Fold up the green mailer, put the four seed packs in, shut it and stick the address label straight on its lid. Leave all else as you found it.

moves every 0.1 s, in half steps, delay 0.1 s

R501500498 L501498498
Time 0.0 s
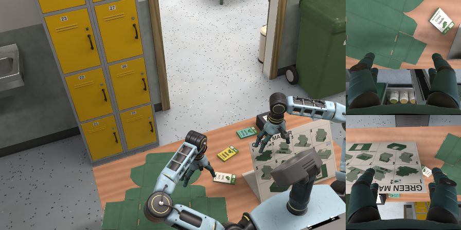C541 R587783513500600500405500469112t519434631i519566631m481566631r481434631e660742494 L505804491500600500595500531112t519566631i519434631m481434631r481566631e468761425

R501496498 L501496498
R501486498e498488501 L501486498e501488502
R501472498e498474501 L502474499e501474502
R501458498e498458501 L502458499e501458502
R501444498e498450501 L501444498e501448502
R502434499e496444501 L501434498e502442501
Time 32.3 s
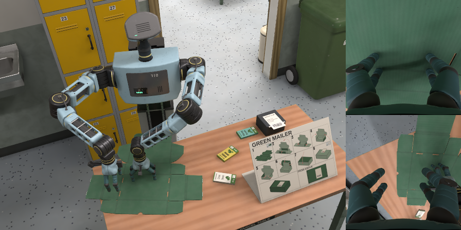C541 R413806494500600500502500600074t519455631i519545632m481545631r481455632e361738548 L437854538499600500400499500096t519553631i519441630m481445630r481561630e500756544

Li500506501r500491502
Li500509502m500503501
Li500509502
hold
Lm500504501r500497500
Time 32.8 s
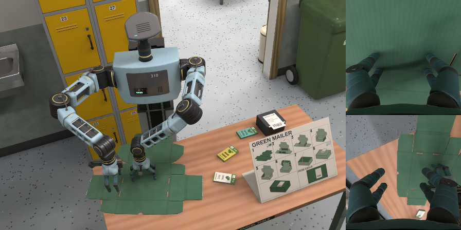C541 R414806494500600500502500600074t519455631i519545631m481545631r481455631e361738548 L437854538500600499400500499093t519553631i519444631m481445630r481555631e500756544

Rt500502498i500498498m500498498r500502498 L503510503i500504500
Rt500507500i500490500m500490500r500510500 L496510507500498500500
Rt500503497i500497497m500497497r500503497 L489512511500494500500i500504501m500504502r500497501
Rt500505499i500493500m500493500r500507500 L481514515500492500500i500504501m500505502
Rt500512498i500481497m500481497r500519497 L478514518502490499500
Rt500502492i500498490m500498490r500502490 L477514521502490499500m500507502e484524509
Rt500503499i500495499m500495499r500505499 L477514521500490500500i500504501e488530509
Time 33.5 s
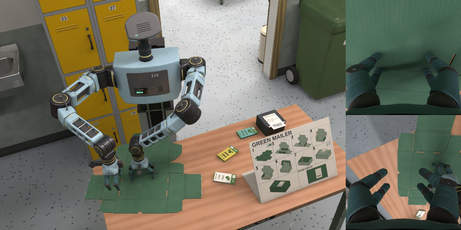C541 R414806494500600500502500600057t519463629i519536630m481536630r481464630e361738548 L435854539500600499400500496091t519553631i519446631m481444631r481553631e498756545

Rt500509497i500485495m500485495r500515495 L477514521500488500500m500508501
Rt500501492i500502492m500502492r500498492 L478514518500490500500i500505501
Rt500498492i500506492m500506492r500494492 L485514514500492500500m500509501
Rt500495493i500510493m500510493r500490493
Rt500502495i500502494m500502494r500498494 Lm500509502
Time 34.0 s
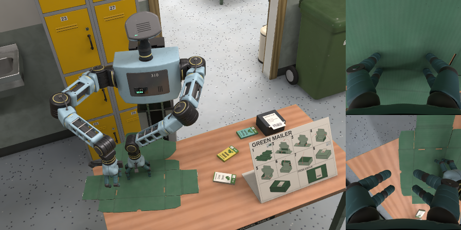C541 R414806494500600500502500600045t519468619i519529621m481529621r481471621e361738548 L430854542500600500401500490091t519553631i519446631m481445631r481553631e496759546

Rt500503499i500497499m500497499r500503499 L499514504
Rt500511496i500484494m500484494r500516494
Rt500504498i500494498m500494498r500506498 Lm500509502
Rt500508496i500488495m500488495r500512495
Rt500496500i500506500m500506500r500494500 Lm500510502
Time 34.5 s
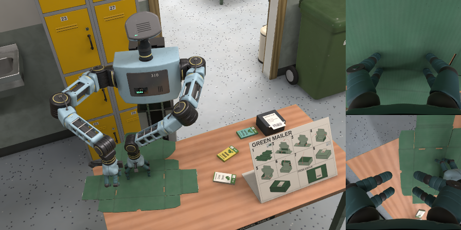C541 R414806494500600500502500600034t519474614i519524615m481524615r481476615e361738548 L430854542500600500401500489090t519553631i519447631m481446631r481553631e495760546

Ri500507500m500507500r500493500
Rt500494501 Li500505502
Lt499500500
Lm500511502
Li500505501m500511501
